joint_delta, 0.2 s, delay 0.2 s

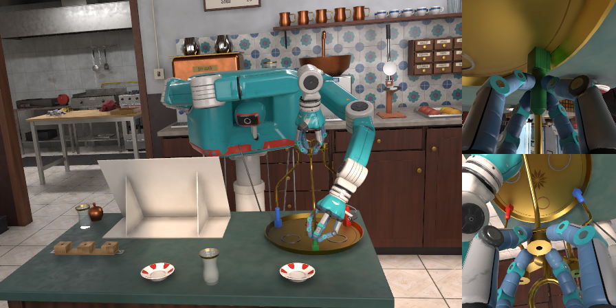R joints 93 21 -71 68 -74 92 63, 458 15 296, -20 12 -97, -98 -6 20, 24, tips 0 -19 123, 19 0 123, 0 19 123, -19 0 123. L joints 71 18 -89 51 -57 40 72, 534 -23 53, 2 -61 -79, 68 59 -44, 11, tips 0 12 123, 15 0 123, 0 -12 124, -12 0 122. Torso joints 486. Base. Camera 1558 -651 575, -91 34 -22, 36 93 -7

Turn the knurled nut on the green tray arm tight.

R488495520497482512184494t500502500i498500500m500497500r502500500 L492497504494500496489489t503480487i467498477m508535470r528498477 B500500500
